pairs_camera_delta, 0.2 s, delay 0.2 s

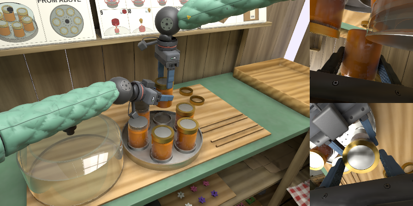R 37 -84 779, -3 84 54, -35 -51 78, 72. L 33 -35 809, 71 2 71, -64 -42 65, 66. Base. Camera 559, 3 -84 -54

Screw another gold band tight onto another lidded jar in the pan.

R: position x=+0 y=-1 z=+0 rotation rx=-0.2 ry=+2.7 rz=+1.5 grip=-14 | L: position x=+0 y=-2 z=-1 rotation rx=+0.5 ry=-1.2 rz=-0.4 grip=-11
